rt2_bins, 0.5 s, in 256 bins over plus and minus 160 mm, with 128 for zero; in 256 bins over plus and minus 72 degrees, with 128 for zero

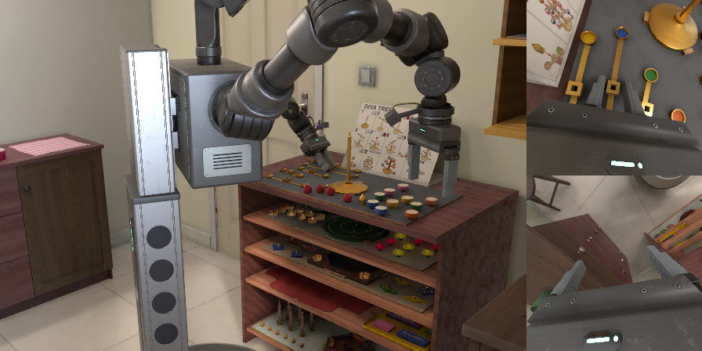R 382 -495 271, 0 0 -100, 0 100 0, 110. L 589 456 27, 33 -63 -71, -89 -46 0, 31. Base. Camera -263 -1435 619, 29 91 -29, 95 -30 -2

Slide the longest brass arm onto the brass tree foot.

0 128 128 128 128 128 128 0 128 127 134 128 128 128 220 128 128 128
